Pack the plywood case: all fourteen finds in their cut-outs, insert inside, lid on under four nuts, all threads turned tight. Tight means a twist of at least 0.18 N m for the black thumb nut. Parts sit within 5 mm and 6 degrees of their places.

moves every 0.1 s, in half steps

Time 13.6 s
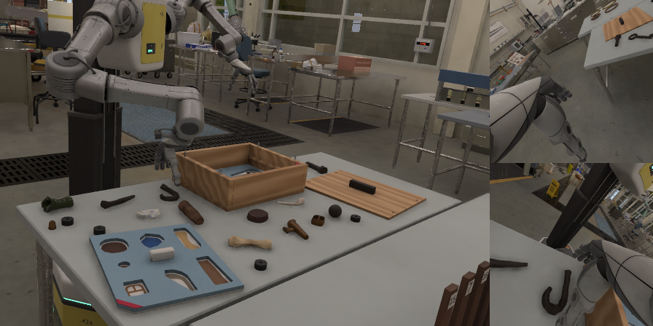C518 R454610572499600502453497588103t508482628i525621630m507621631r489622626e386541551 L504575799500600500402500522104t509510633i525388635m506387635r489387631e428469845

R498406499
R500420500
R500436500
R497456500
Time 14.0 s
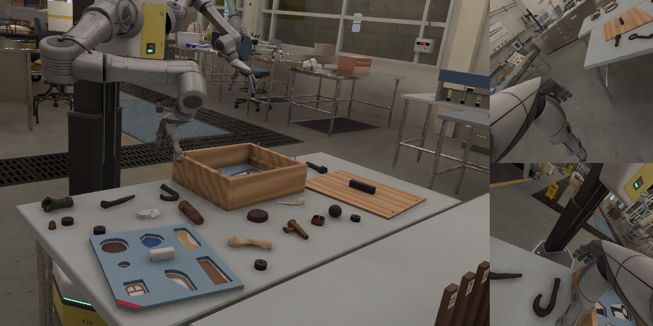C518 R454593572499600502453498588103t508482628i525621630m507621631r489622626e385531548 L504575799500600500402500522104t509510633i525388635m506387635r489387631e428469845

R497472500
hold
R500496500
hold
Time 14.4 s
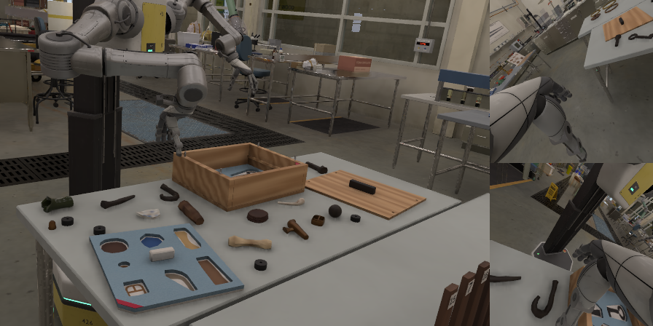C518 R454590572499600503453497588103t508482628i525621630m507621631r489622626e385529547 L504575799500600500402500522104t509510633i525388635m506387635r489387631e428469845

R497498500
hold
Rt500501501i498499501m499492501r500498501
Rt500503503i495496503m498465497r499480502
Rt501507504i493493503m499440478r499439488
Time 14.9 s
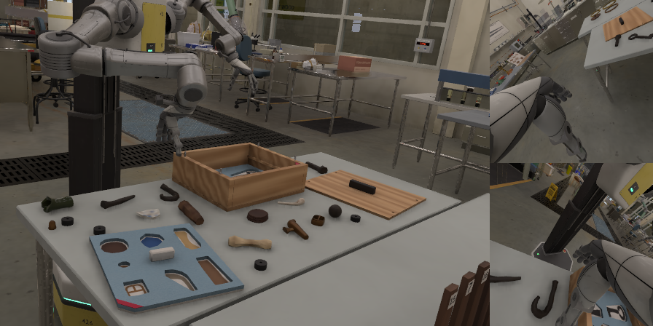C518 R454590572499600503453497588103t508482628i524620631m506616631r489620627e385529547 L504575799500600500402500522104t509510633i525388635m506387635r489387631e428469845

Rt501507504i494492503m501440457r500429461
Rm501464459r501450447
Rt500503501i498498501r502481462
hold
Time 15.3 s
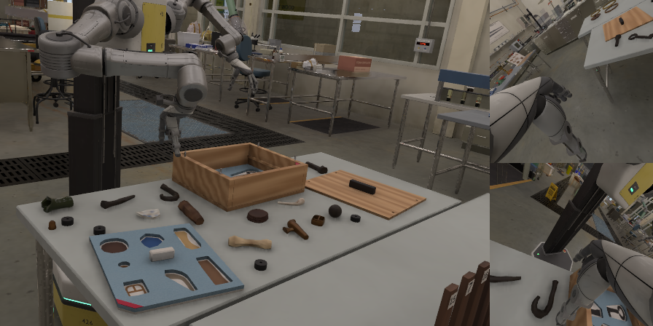C518 R454590572499600503453497588075t509489633i517613634m506548586r489544578e385529547 L504575799500600500402500522104t509510633i525388635m506387635r489387631e428469845

Rm500499494r501499493
B500500499
B503499493
B509496482
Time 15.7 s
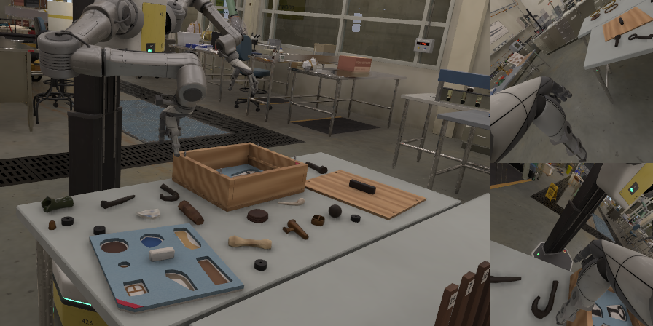C518 R453590571499600503454497589073t509490633i516612634m506547581r490543572e384529547 L505575798500600500403500522104t509510633i525388635m506387635r489387631e429469845

B516493468
B522491455
B527489444
B531486435
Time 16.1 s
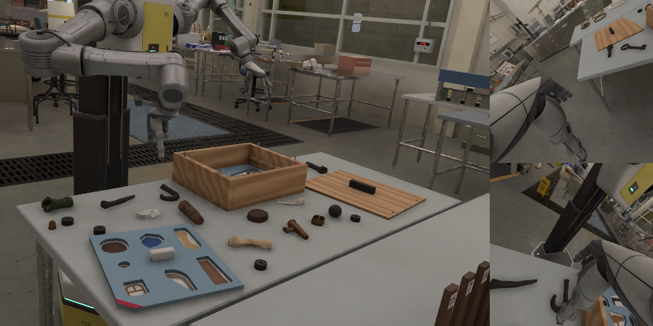C518 R444590559499600503465497594073t509490633i516612634m506547581r490543572e373529543 L524576778500600500406500534104t509510633i525388635m506387635r489387631e454469833

B534484428
B536483424
R496500498 B537483422
B537483423
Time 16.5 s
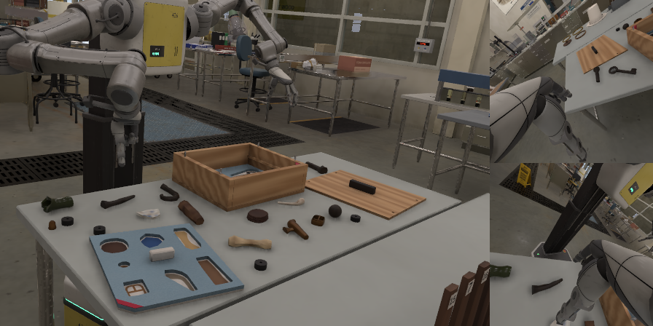C518 R427590541499600503484497599073t509490633i516612634m506547581r490543572e351529539 L547576741500600500414500551104t509510633i525388635m506387635r489387631e493469805

B535484426
B532486433
B528488441
B523490451
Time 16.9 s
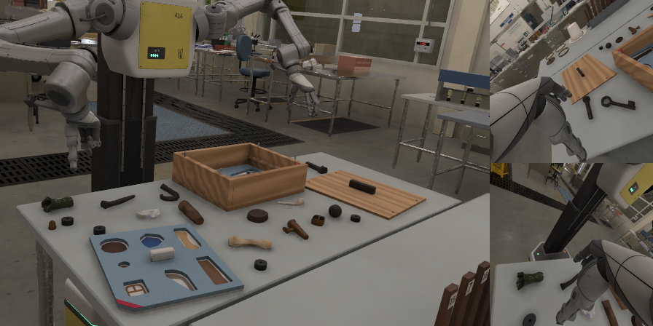C518 R403590525500600503506497600073t509490633i516612634m506547581r490543572e331529540 L564575692500600500428500569104t509510633i525388635m506387635r489387631e523469772

B517492463
B511495476
hold
hold
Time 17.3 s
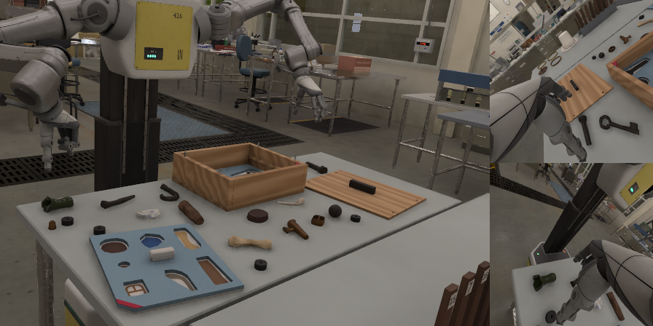C518 R393590520501600503514497599073t509490633i516612634m506547581r490543572e323529542 L567575675500600500434500575104t509510633i525388635m506387635r489387631e532469758

hold
hold
hold
hold
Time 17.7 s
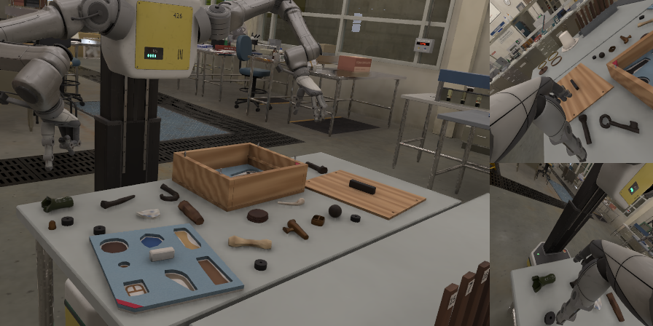C518 R394590521500600503514497599073t509490633i516612634m506547581r490543572e323529541 L568575676500600500434500575104t509510633i525388635m506387635r489387631e532469758

hold
hold
hold
E508503
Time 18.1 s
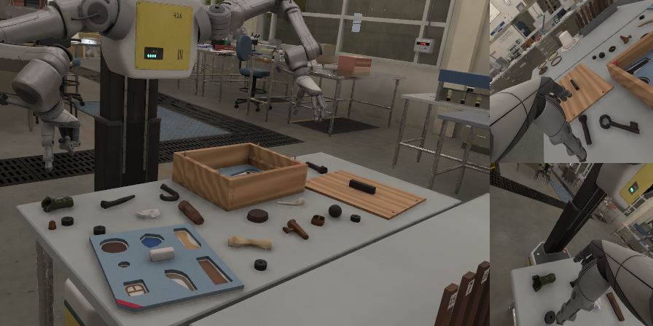C518 R394590521500600503514497599073t509490633i516612634m506547581r490543572e323529541 L568575676500600500434500575104t509510633i525388635m506387635r489387631e532469758

E532513
E566526
E597538
E613545
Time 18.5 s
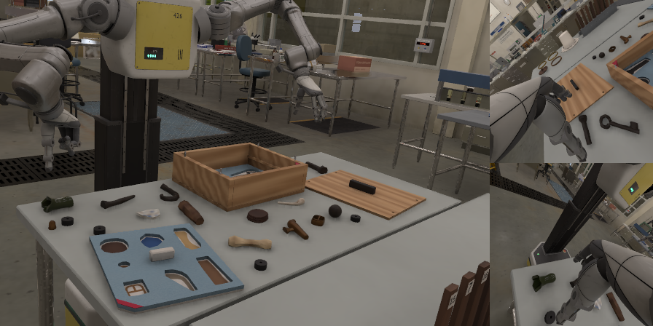C518 R394590521500600503514497599073t509490633i516612634m506547581r490543572e323529541 L568575676500600500434500575104t509510633i525388635m506387635r489387631e532469758

E610544
E588535
E554521
hold
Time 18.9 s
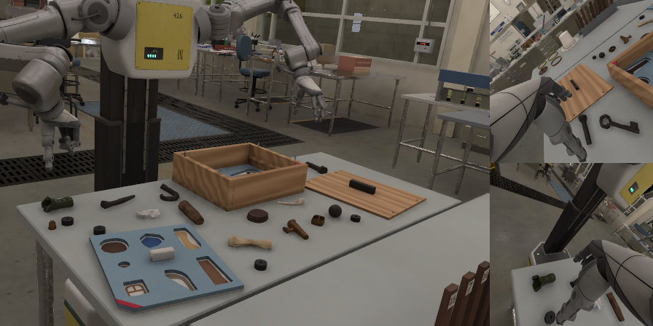C518 R394590521500600503514497599073t509490633i516612634m506547581r490543572e323529541 L568575676500600500434500575104t509510633i525388635m506387635r489387631e532469758

hold
hold
hold
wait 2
R503502505500496500500t501506501i500498501
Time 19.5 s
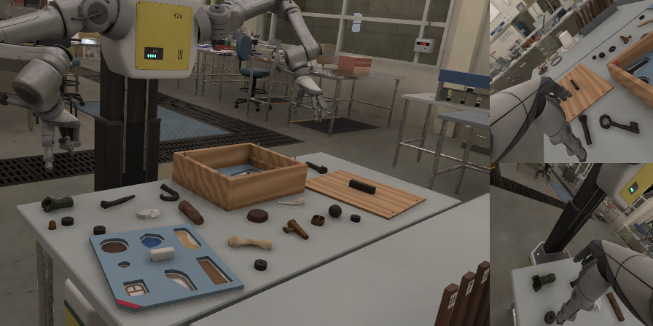C518 R394590521500600503514497599073t509490633i516612634m506547581r490543572e323529541 L568575676500600500434500575104t509510633i525388635m506387635r489387631e532469758

R510504509500488500500t501509501i500494501
R521508519500478500500t502511501i500491501e523504483
R531512528500468500500t502510500i500490500e535500472
R543520536500454500500t502510498i500491500e550496462
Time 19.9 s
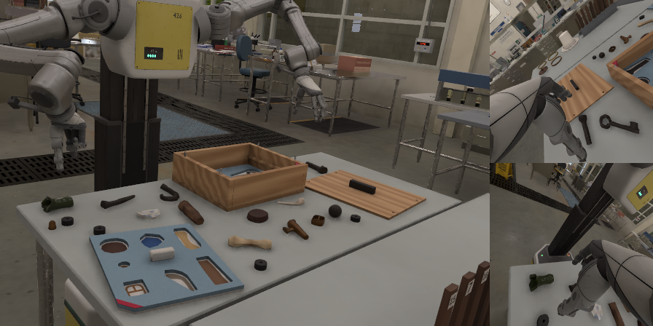C518 R398592524500600503499497600056t511502634i516602636m506547581r490543572e328530538 L568575676500600500434500575104t509510633i525388635m506387635r489387631e532469758

R552524544500444500500t502510495i500491498e564496455
R561528552500436500500t503510491i500490494e581500451
R565530556499430499500t503510490i500490491e594506452
R567532557500428497500t502510493i500490490e605508454
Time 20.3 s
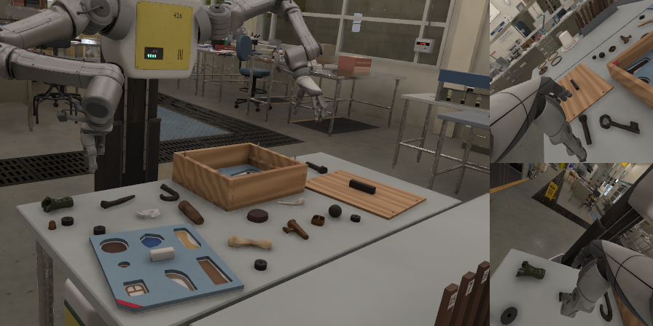C518 R410598534498600502455497589035t514516625i516588630m506547581r490543572e344530528 L568576676500600500434500575104t509510633i525388635m506387635r489387631e532469758

R567532557501428499500t502510497i500491494e612506458
R567530557500430500500i501490497e621502463
R567530557500430500500i501491500e627498469
R567532557500428500500i500495500e636496477
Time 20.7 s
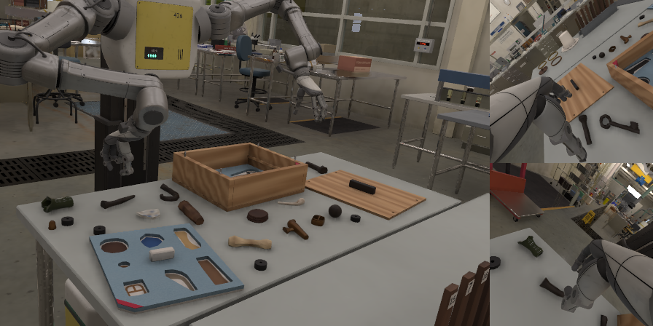C518 R423604545498600502420497560021t515525622i517577623m506547580r490543572e369531521 L568575676500600500434500575104t509510633i525388635m506387635r489387631e532469758

R564532557500430500500t500502500i500497500e641492486
R566532559501430499500t499494501e648484496
R564532557501428499500t500499500i501495499m500500499r500501499e652478507
R566532556500428500500t500502500i500499500m501500500r500501500e651478520
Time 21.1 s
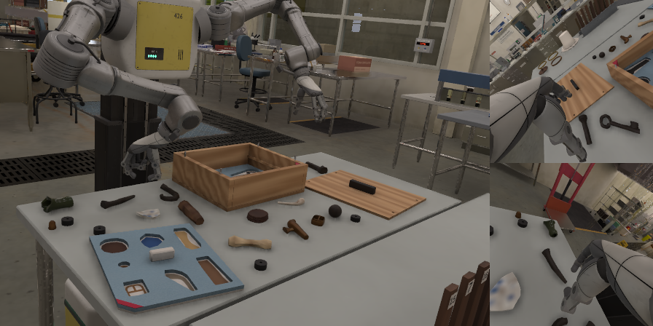C518 R440612558497600500400497505021t515523623i518573624m506547580r490543571e400528519 L568576676500600500433500575104t509510633i525388635m506387635r489387631e532469758

R564530554500430500500t500503499i500499499e641490534
R561530552501434499500t500506499i500497499m500500499r500500499e628490542
R554526548501440499500t501503500i500501500m499500500r500499500e605498545
R545520540500450497500t500502500i500499500e580506542
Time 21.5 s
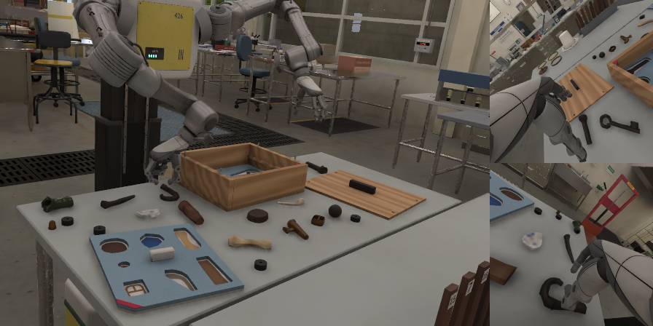C518 R452618568497600499408497462015t516528622i518571623m507547579r490544571e428526528 L568576676500600500434500575104t509510633i525388635m506387635r489387631e532469758

R534516531500460497500i500502501m500500501e564498536
R522512520501474499500e550492528
R513506512500484500500e535486518
R505502507e519490509
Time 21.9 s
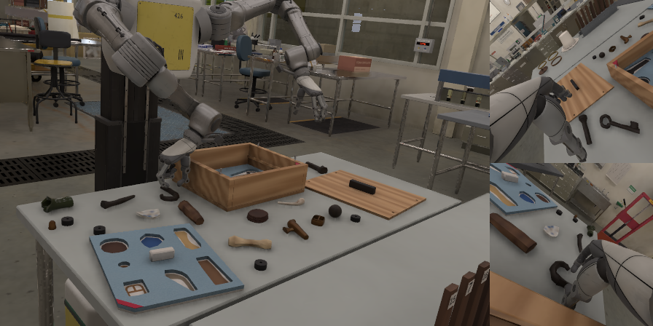C518 R459622574497600499421497439015t516529622i518573624m507547580r490543571e438525534 L568576676500600500434500575104t509510633i525388635m506387635r489387631e532469758

hold
hold
hold
hold
